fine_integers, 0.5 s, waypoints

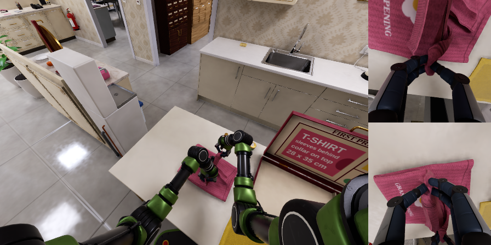R 547 -294 110, 0 0 -100, -73 -68 0, 1, tips 0 -12 144, 12 6 145, -12 7 146. L 394 -165 111, 0 0 -100, -54 -84 0, 0, tips 0 8 144, 12 -8 147, -12 -10 147. Base. Head -6 49. Camera 111 -10 937, 65 -6 -75, -10 -100 0
54746,-29384,10999,-28818,12468,80,111,0,-1181,14404,1152,582,14535,-1152,698,14601,39358,-16466,11111,30142,-8838,-59,20,0,793,14396,1152,-848,14663,-1151,-1028,14661,0,0,0,-989,8511

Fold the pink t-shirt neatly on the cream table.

53014,-31450,5894,-28813,12477,47,0,0,1472,12906,1151,-1417,13507,-1151,-1543,13422,37577,-18585,5960,30097,-8858,-46,0,0,-1778,12798,1152,1495,13410,-1152,1227,13497,-1,-9,-3,-981,8509
